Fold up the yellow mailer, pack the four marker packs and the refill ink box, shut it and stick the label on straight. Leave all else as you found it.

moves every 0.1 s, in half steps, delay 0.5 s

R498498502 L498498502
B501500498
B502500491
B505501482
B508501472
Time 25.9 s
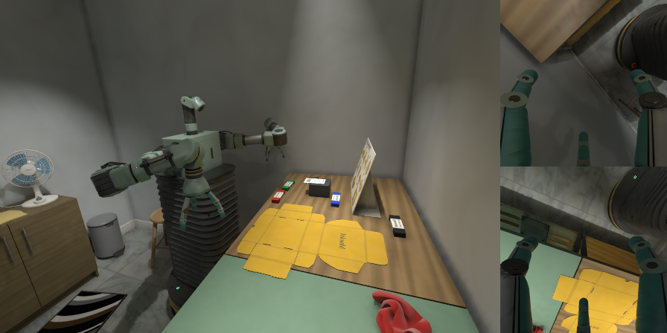C516 R447596441500600500554500584142t500418647i571541647m429541647e379554431 L535602662500600500446500416142t500582647i571459647m429459647e540556594

B510501463
B512500455
B514501447
B517501440
L498498500 B519501433
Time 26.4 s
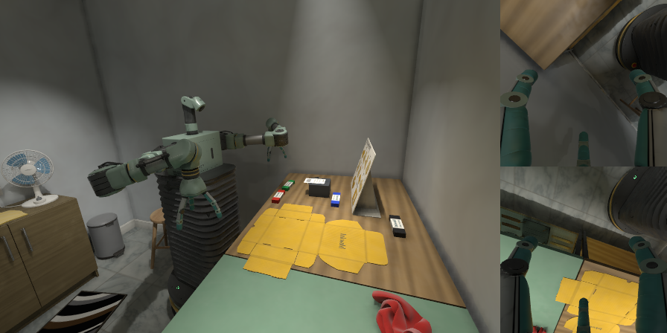C516 R443596439500600500557500582142t500418647i571541647m429541647e376554432 L539602657500600500444500417142t500582647i571459647m429459647e541556590

B520501427
B521501422
B522501419
B523500416
B523500414
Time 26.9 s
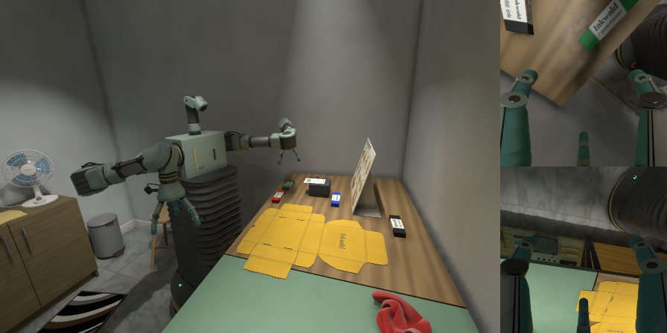C516 R422596431500600500573500569142t500418647i571541647m429541647e354554438 L561602625500600500428500431142t500582647i571459647m429459647e549556558

B524501413
B524501414
B523501415
B522501418
B522501421
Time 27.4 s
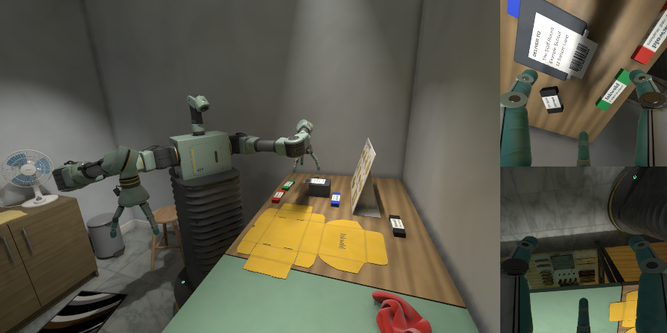C516 R393596428500600500588500548142t500418647i571541647m429541647e332554450 L578603579500600500412500452142t500582647i571459647m429459647e549556522

B521500425
B519500431
B517501437
B515501444
B513501452
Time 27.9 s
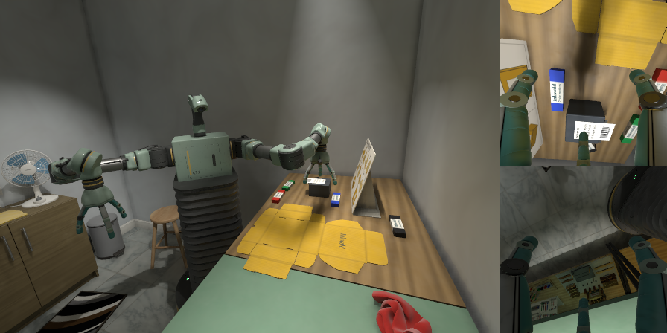C516 R358596435500600500599500516142t500418647i571541647m429541647e305554479 L581602517500600500401500483142t500582647i571459647m429459647e534556468

B511501461
B508501469
B506500478
B503500488
hold
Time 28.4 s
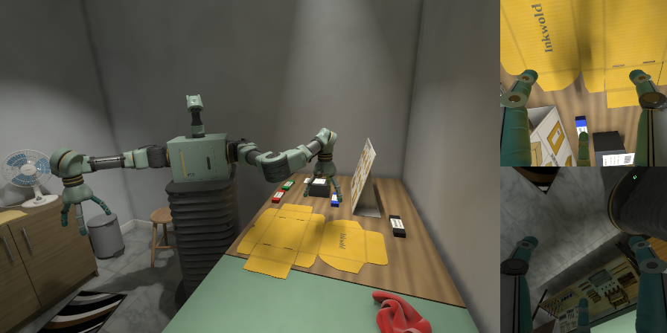C516 R337596444500600500600500496142t500418647i571541647m429541647e296554496 L573602480500600501400500504142t500582647i571459647m429459647e518556444

hold
hold
hold
R500498500
hold
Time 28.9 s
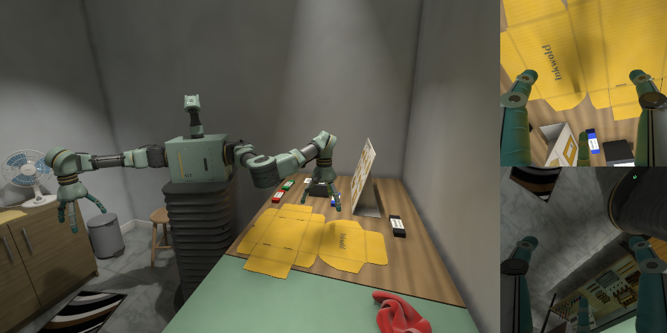C516 R330597449500600500599500488142t500418647i571541647m429541647e292554507 L567602465500600500401500512142t500582647i571459647m429459647e508556432

hold
hold
L521500502500512498500t500492500i493504500m507504500
L541502500499526496500t500488500i489506500m511506500
L557504498499536496500t500489500i490506500m510506500
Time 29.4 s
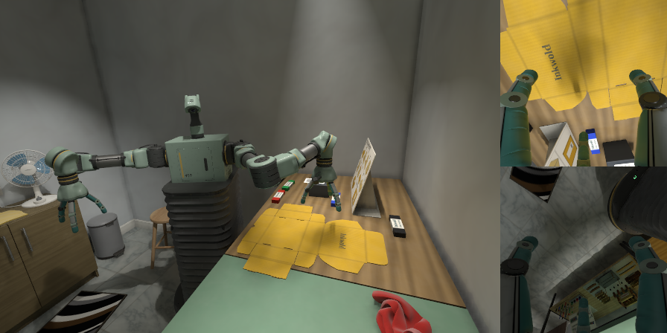C516 R330596449500600500599500488142t500418647i571541647m429541647e292554506 L567602465500600500401500512142t500582647i571459647m429459647e508556432

L563504497497542495500t500491500i491505500m509505500
L565504497499542494500t500494500i490506500m510506500
L565504497498542492500t500495500i490506500m510506500
L565504497498542492500t500495500i491506500m509505500
L565504497499542494500t500493500i490506500m510506500
L565504497499542494500t500492500i490506500m510506500
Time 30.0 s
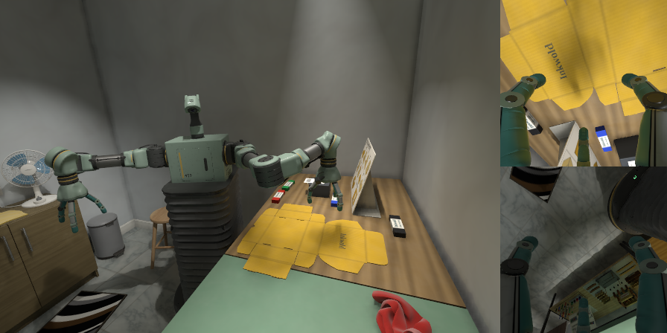C516 R330596449500600500599500488142t500418647i571541647m429541647e292554506 L574603465502600500404502527121t500569647i559466647m441466647e513556433

L565504499501542494500t500492500i491505500m509505500
L565504499500542492500t500492500i496502500m504502500
L565502497500544492500t500491500i497501500m503501500
L563502497500542492500t500492500
L563502497500542492500t500499500i494503499m506504499
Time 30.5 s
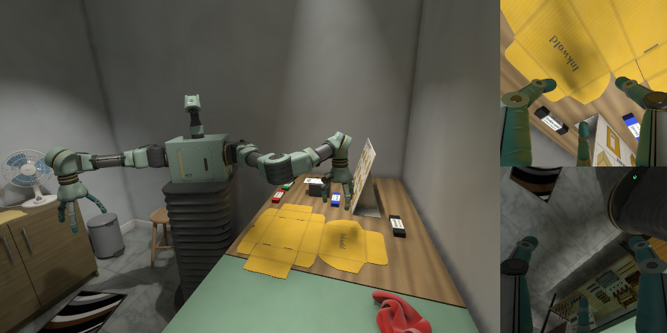C516 R330596449500600500599500488142t500418647i571541647m429541647e292554506 L587604464506600498416506553090t500558647i544475647m456475647e522556436

L563504497502542491500t500493499i486508497m514509497
L565504497502542491500t500498500i501500500m499500500
L565504499502542491500t500498500e537496523
L565504497502542491500
L563504499502542491500
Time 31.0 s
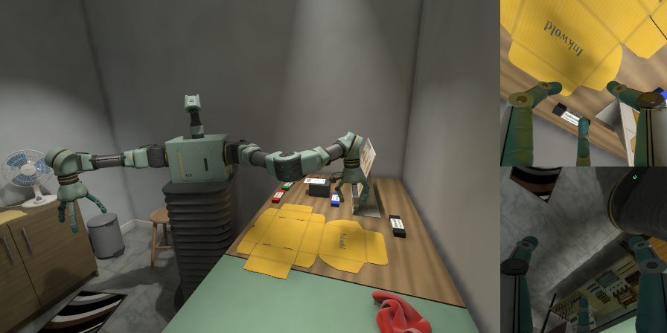C516 R330596449500600500599500488142t500418647i571541647m429541647e292554506 L600605463509600497435509575074t500547647i538478647m462478647e530555440

L563504497502542491500
L562506495502542491500
L564510493502542491500
L569516488502536491500
L576524482503528493500
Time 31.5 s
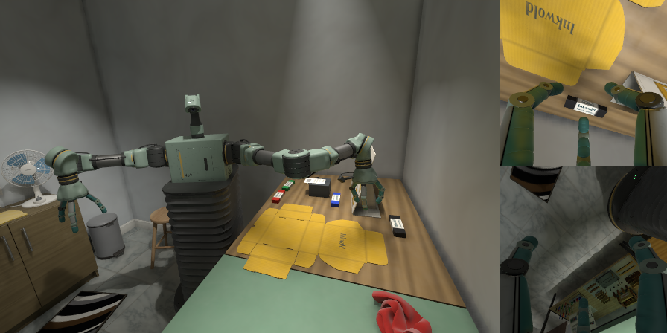C516 R330596449500600500599500488142t500418647i571541647m429541647e292554506 L612607463513599495457510590072t500545647i538478647m462478647e537555444

L587536474501518496500
L590542469
L566534474500504498500
L538520486
hold
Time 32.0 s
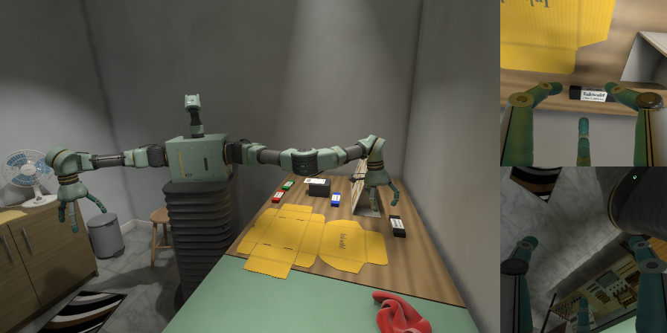C516 R330596449500600500599500488142t500418647i571541647m429541647e292554506 L626610461517598494485509598073t500545647i538478647m461478647e548556452

hold
hold
hold
hold
hold
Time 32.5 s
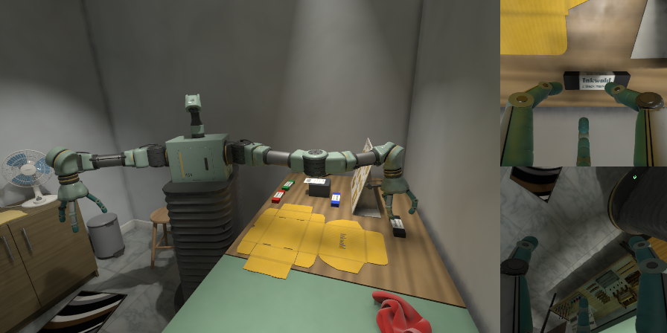C516 R330596450500600500599500488142t500418647i571541647m429541647e292554506 L638616456517598494489508599073t500545647i538478647m461478647e558561463

L498494502
L496492503
hold
hold
hold
hold
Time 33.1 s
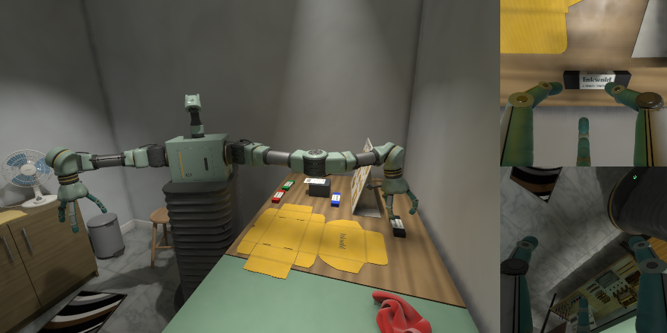C516 R330596449500600500599500488142t500418647i571541647m429541647e292554506 L638616456517598493489509599073t500545647i539478647m461478647e558561463

L499520504
L501546504
L501566506
L501572506
L501564504
L499552504
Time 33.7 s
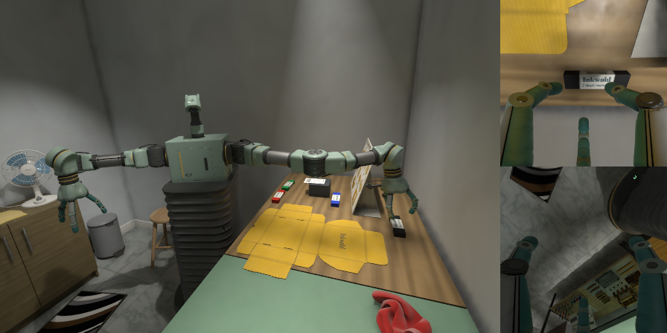C516 R330596449500600500599500488142t500418647i571541647m429541647e292554506 L638615456517598493489509599073t500545647i539478647m461478647e558561463

L498542502
L498536502
L498524502
L498512502
hold
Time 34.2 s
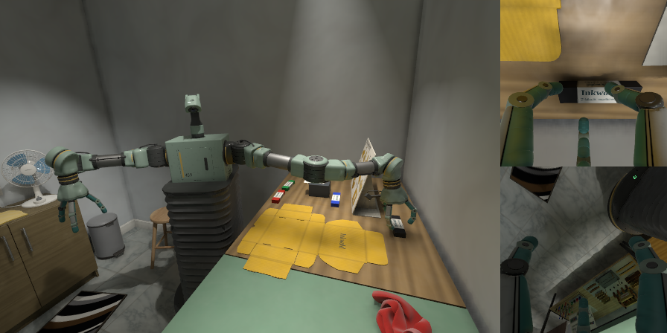C516 R330596449500600500599500488142t500418647i571541647m429541647e292554506 L639629457517598493489509599073t500545647i539478647m461478647e558569464

Lt500491500i493505500m507504500
Lt500488500i490506500m511506500
Lt500488500m511506500
Lt500492500i490506500m510505500
Lt500494499i496503500m500500499
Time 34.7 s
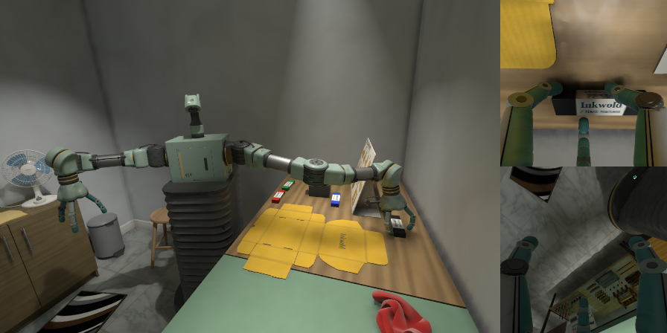C516 R330596450500600500599500488142t500418647i571541647m429541647e292554506 L638633457517598493489509599073t500545647i538477646m461478647e558571465

Lt500493499i496503500
Lt500497499i498501500m503502499
Lt500495498i493503498m511507497
Lt500491497i487506496m518511495
Lt500487495i482509493m521513492
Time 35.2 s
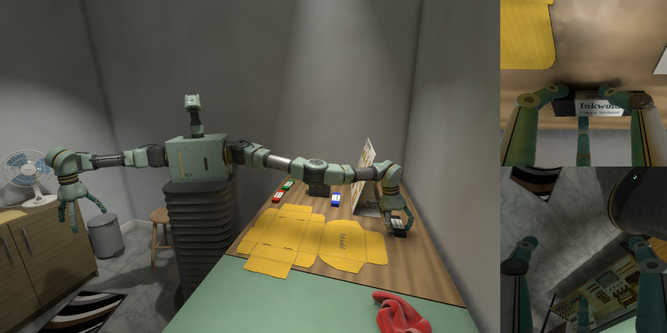C516 R330596450500600500599500488142t500418647i571541647m429541647e292554506 L638634457517598494489508599052t500533647i529484647m469482648e558572465

Lt500488496i484506494m521512492
Li487501496m520513492
L498488502i490497498m519514493
L498468502t500491497i489496498
L494438493500502500500i489496497m518515493
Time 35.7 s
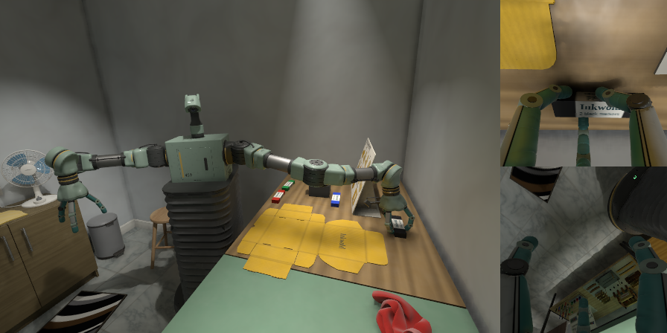C516 R330596449500600500599500488142t500418647i571541647m429541647e292554506 L638634457517598493489509599045t500529646i525488645m470482647e558572465

L487404476
L469388459500504500500
L447388443500504500500i489503496m520513493
L421412435500506500500
L400444431
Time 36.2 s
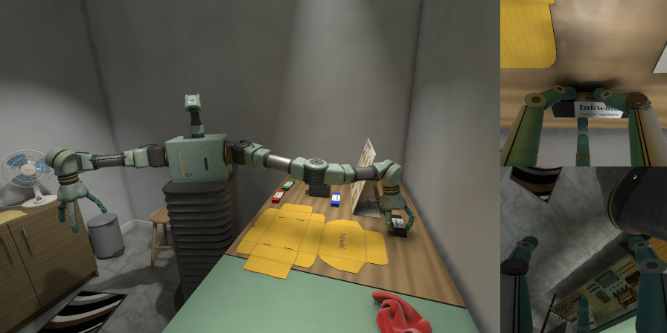C516 R330596449500600500599500488142t500418647i571541647m429541647e292554506 L638631457517598493489509599041t500526645i522491645m469481647e558570464

L383470430500504500500
L373486430500504500500i490499497
L369494429500504500500
L369496429500506500500
L369498431
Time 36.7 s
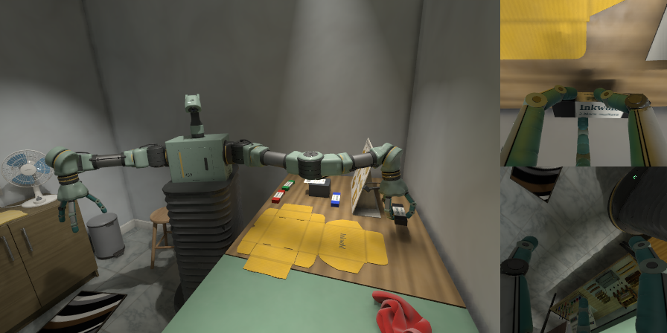C516 R330596449500600500599500488142t500418647i571541647m429541647e292554506 L628613446517598493492509599040t500526645i521493644m470481647e548560453

L371498431502506502500e373500451
L369498431i489498497m519514493
L371496429500504502500
L371496429500504500500
L371496431500504500500
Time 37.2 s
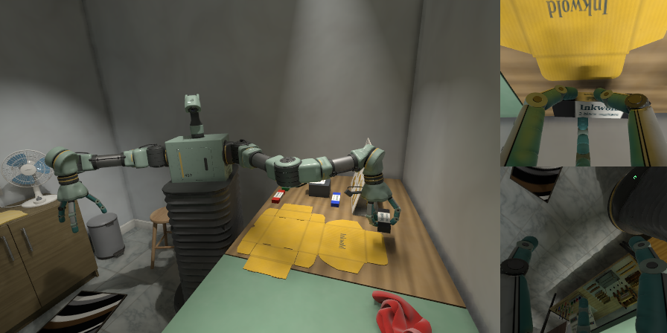C516 R330596449500600500599500488142t500418647i571541647m429541647e292554506 L606611433518598492495509599040t500526645i521494644m470481647e529560439

L371498431500506500500
L371498431i489497497m519515493
L371498431500506502500
L371498431
L371498431500504502500
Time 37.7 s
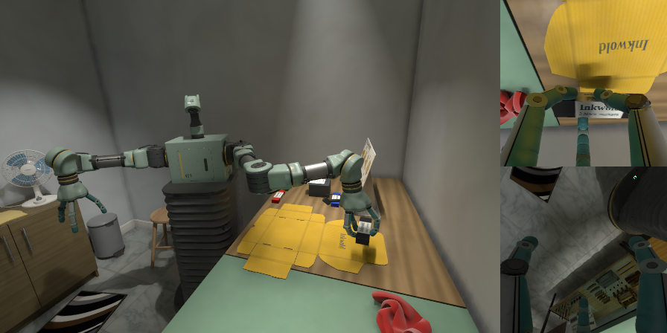C516 R330596449500600500599500488142t500418647i571541647m429541647e292554506 L579611417517598492498509600040t500526645i521493644m469481647e499561430

L371498429500504500500
L371498429500506500500e409510517
L371498431
L373498430500506502500
L373500430
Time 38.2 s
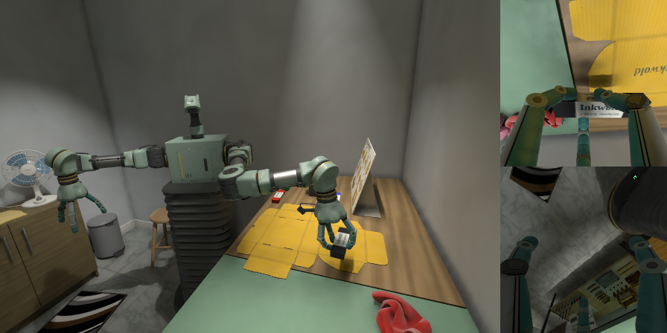C516 R330596449500600500599500488142t500418647i571541647m429541647e292554506 L556611404517598492501508600040t500526645i520493644m469482647e482563429

L373500430498504502500
L373498428498504500500i490496497m520514492
L371498431498506500500
L371498431
L376506432500506500500
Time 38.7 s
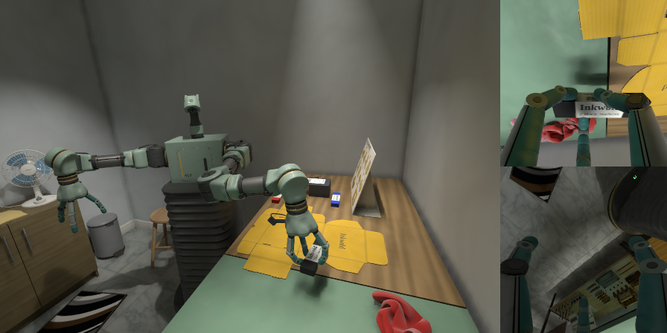C516 R330596450500600500599500488142t500418647i571541647m429541647e292554507 L531611390517598491504508600040t500526645i520493644m469482647e464565432

L380518435
L401548447500506502500i491501496m521512492
L433584465e507544505
L466594485498504502500e505548505
L489570496
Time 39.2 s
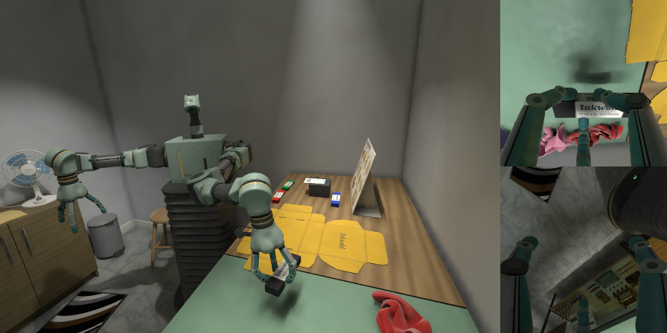C516 R330596450500600500599500488142t500418647i571541647m429541647e292554507 L503612374517598490507508599040t500526645i520493644m469482647e454567436

Li489499497m518514493
L500508502
hold
hold
hold
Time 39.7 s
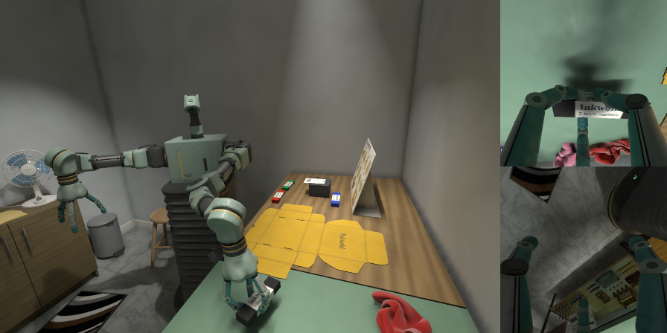C516 R330596449500600500599500488142t500418647i571541647m429541647e292554507 L490624366516598491510508599040t500526645i521494644m470481647e454572437

hold
Li489498497m518515493
L505498503
L507498503
hold
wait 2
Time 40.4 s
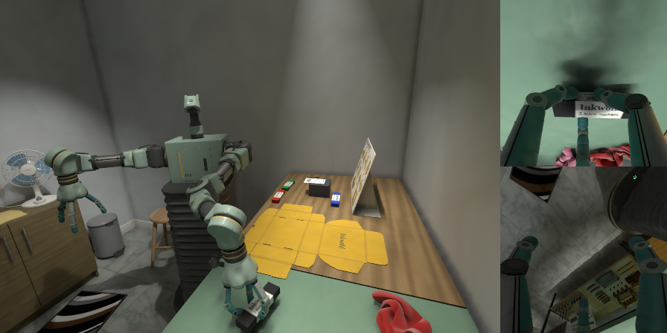C516 R330596449500600500599500488142t500418647i571541647m429541647e292554507 L490627366516598490510509599040t500526645i521494644m470481647e453575437

hold
L500510502
L500524502
L502538502i489497497
L503540504t500493497i492498497m514511495
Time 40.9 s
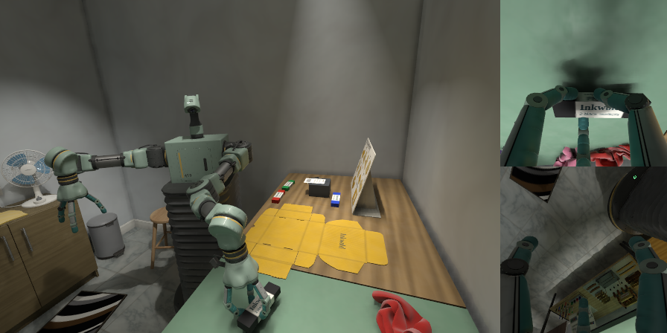C516 R330596449500600500599500488142t500418647i571541647m429541647e292554507 L490627366516598490510509599040t500526645i521494644m469482647e453575437

L503528504t500498499i497499499m505504499
Lt500501500i501500500m499500500
Lt500502500i502499500m499499500
Lt500503500i503498500m498499499
L502498502t500504500i504497500m498499499
Lt500514501i514489502m491495499
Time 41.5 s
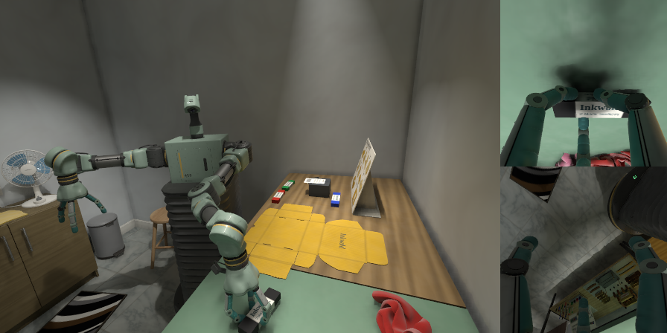C516 R330596449500600500599500488142t500418647i571541647m429541647e292554507 L490633366516598490510508599040t500526645i520493644m468481647e454578437

Lt500517501i517486503m488493500
Lt500514501i515488502m492496500
Lt500508500i509492501m499500500
Lt500503500i507494501
Li506495501
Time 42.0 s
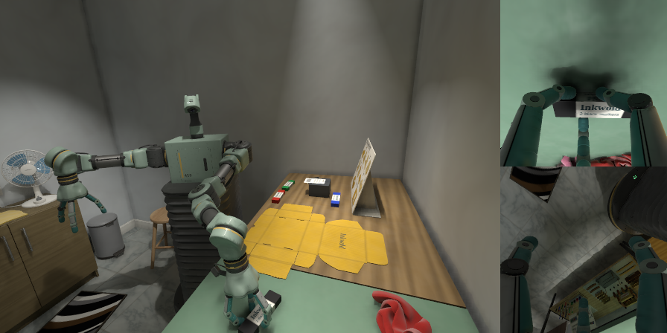C516 R330596450500600500599500488142t500418647i571541647m429541647e292554507 L490634366516598490510509599053t500533646i526490644m464479647e454579438

hold
Li505496500
hold
hold
L501494504
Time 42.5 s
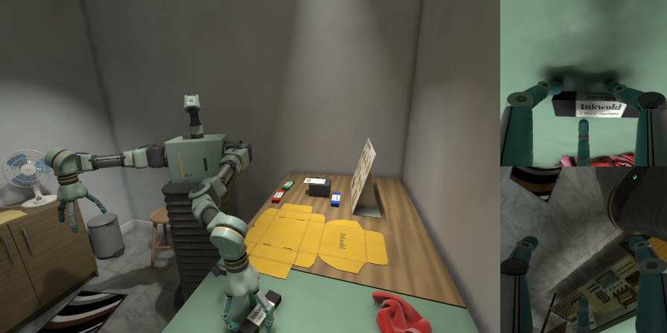C516 R330596450500600500599500488142t500418647i571541647m429541647e292554506 L490633366515598490510509599079t500547646i540477646m458476647e454579438

L501466504i503498501
L500438502i503499501
L502436502i499501500e507480493
L503456504i497503500e515506495
Le524530497
Le530540498
L502498502e535542499
Le536542499
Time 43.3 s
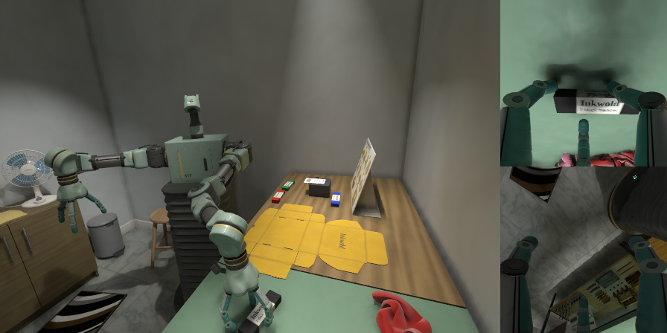C516 R330596449500600500599500488142t500418647i571541647m429541647e292554507 L490628366516598490510509599083t500547646i545473647m458476647e454575437

Le538540498
Le542538497
Le545536499
Rt500505500i496498500m504498500 L503488505500500500500t500495500i496502500m504502500e542526497
L504450511500498500500e525498493
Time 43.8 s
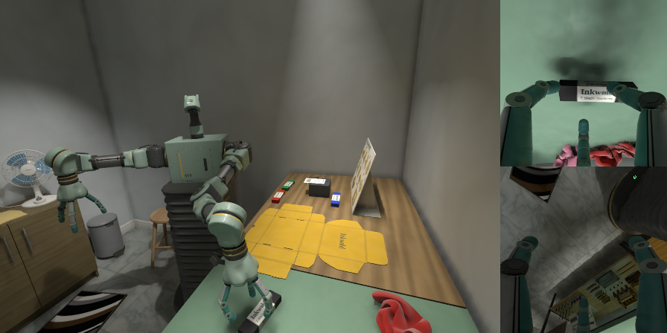C516 R330596449500600500599500488142t500418647i571541647m429541647e292554506 L490625366516598490510509599080t500547646i542476647m458476647e457581437

Rt500504500i496498500m504498500 L512412526500494500500t500495500i495502500m504502500
Rt500503500i497498500m503498500 L527408560498492500500t500495500i495503500m504503500
Rt500503500i497498500m503498500 L542428595498490500500t500495500i495503500m504503500
Rt500503500i497498500m503498500 L552456624500490502500t500495500i495503500m504503500
Rt500503500i497498500m503498500 L560474641502488502500t500495500i495503500m505502500
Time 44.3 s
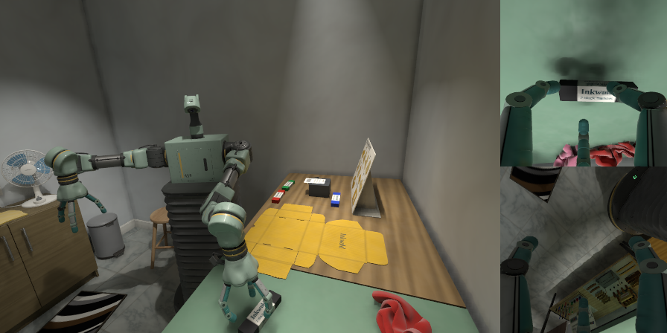C516 R330596449500600500599500488142t500419647i570540647m430540647e292554507 L490625366516598490510509599078t500547646i541476647m459476647e464588437

Rt500503500i497498500m503498500 L563482646504488499500t500495500i495503500m505502500
Rt500503500i497498500m503498500 L566486650504488499500t500495500i495503500m505502500
Rt500503500i497498500m503498500 L566486650504490499500t500495500i495503500m505503500e462494516
Rt500503500i497498500m503498500 L560488641504490499500t500495500i495503500m505503500e482502510
Rt500503500i497498500m503498500 L543492601t500495500i495503500m505503500e495506505
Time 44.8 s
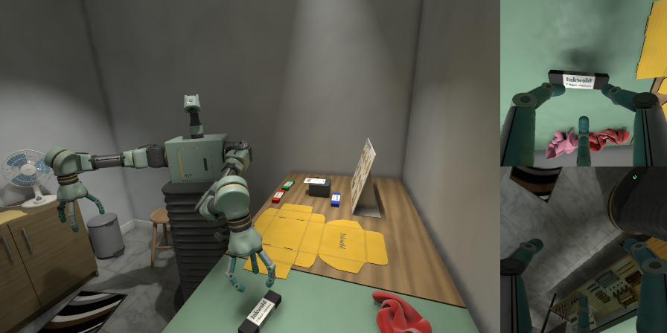C516 R330596450500600500599500488131t500426647i563537647m437537647e292554507 L495611377516598489506510599063t500538647i534480647m465480647e457587439

Rt500503500i497498500m503498500 L524496558t500495500i495503500m505503500e500506502
Rt500503500i497498500m503498500 Lt500495500i495503500m505503500
Rt500503500i497498500m503498500 Lt500495500i495503500m505503500
Rt500503500i497498500m503498500 Lt500495500i495503500m505503500
Rt500503500i497498500m503498500 Lt500495500i495503500m505503500
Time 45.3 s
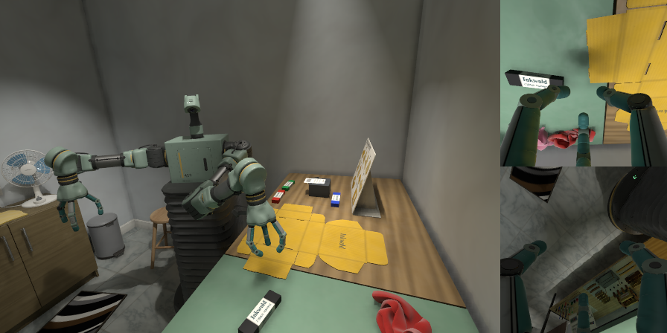C516 R330596450500600500599500488119t500432647i558533647m442533647e292554506 L508607407517598490498510599045t500530646i526485647m473484647e446586443

Rt500503500i496498500m504498500 Lt500495500i495503500m505503500
Rt500503500 Lt500495500i495503499m505503499
R503496504t500503500i496498500m504498500 Lt500495500i494503499m505503499
R505494503t500503500i496498500m504498500 Lt500495500i495503500m505503500
Rt500503500 Lt500495500i496502500
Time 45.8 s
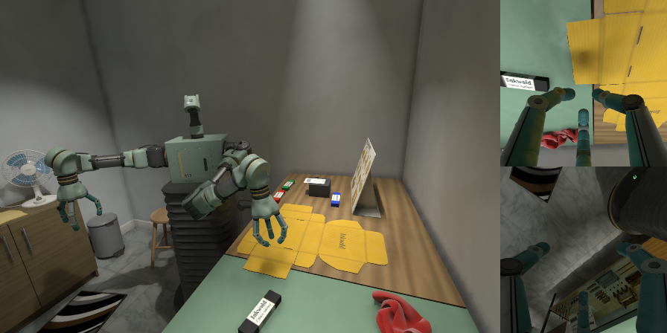C516 R330597449500600500599500488109t500436647i554531647m446531647e292554506 L509607412517598492497509600028t500522646i519489647m480488647e446586443

Rt500503500i496498500m504498500 Lt500495500i496503500m504502500
R503496504t500504500i496498500m504498500 Lt500495500i495503500m504503500
Ri496498500m504498500 Lt500495500i495503500m504503500
Rt500503500i496498500m504498500 Lt500495500i495503500m504503500
Rt500503500i496498500m504498500 Lt500495500m505503500
